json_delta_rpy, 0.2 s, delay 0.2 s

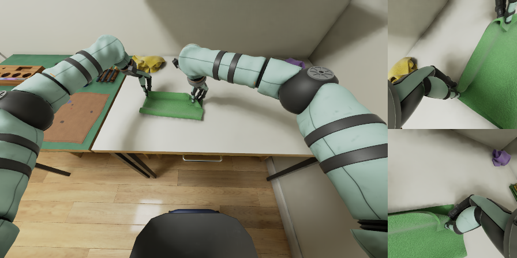R 628 -4 814, -14 34 -93, 51 -78 -36, 1, tips 10 30 104, 17 42 104, 5 46 105. L 679 214 810, -35 0 -94, -82 48 30, 0, tips 12 -34 106, 19 -43 106, 3 -42 106. Base. Head 0 41. Camera 221 1 1223, 53 0 -85, 0 -100 0

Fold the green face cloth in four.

{"right": {"position": {"x": 1.3, "y": -1.0, "z": -2.4}, "grip": 0.00}, "left": {"position": {"x": -3.7, "y": -2.4, "z": -3.4}}}
